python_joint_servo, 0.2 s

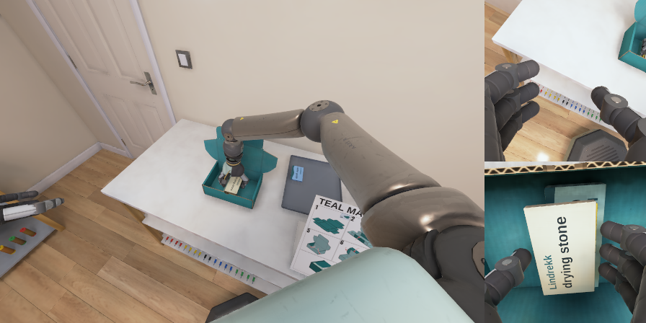R joints 85 21 -113 70 -64 4 89, 605 -159 848, 1 2 -100, 62 78 2, 67, tips 0 -43 145, 23 41 146, 0 41 146, -23 41 146. L joints 136 101 -120 131 -60 1 -164, 497 349 1146, 63 -37 -68, -37 -92 16, 50, tips 0 35 145, 23 -33 147, 0 -33 147, -23 -33 147. Torso joints 801. Base. Head -20 47. Camera 130 -25 1527, 64 -23 -73, -34 -94 0
right.servo_j([1.489, 0.370, -1.975, 1.225, -1.113, 0.071, 1.562])
right.gripper.move(0.067)
right.move_thumb(0.000, -0.043, 0.145)
right.move_index(0.023, 0.041, 0.146)
right.move_middle(0.000, 0.041, 0.146)
right.move_ring(-0.023, 0.041, 0.146)
left.servo_j([2.380, 1.763, -2.102, 2.292, -1.042, 0.025, -2.855])
left.gripper.move(0.050)
left.move_thumb(0.000, 0.035, 0.145)
left.move_index(0.023, -0.033, 0.147)
left.move_middle(0.000, -0.033, 0.147)
left.move_ring(-0.023, -0.033, 0.147)
torso.move(0.801)
base.move(0.000, 0.000, 0.000)
head.move(-0.349, 0.820)

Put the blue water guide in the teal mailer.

right.servo_j([1.542, 0.400, -1.944, 1.289, -1.171, 0.079, 1.585])
right.move_index(0.023, 0.042, 0.146)
right.move_middle(0.000, 0.042, 0.146)
right.move_ring(-0.023, 0.042, 0.146)
left.servo_j([2.380, 1.765, -2.101, 2.294, -1.044, 0.025, -2.855])
left.move_thumb(0.000, 0.034, 0.145)
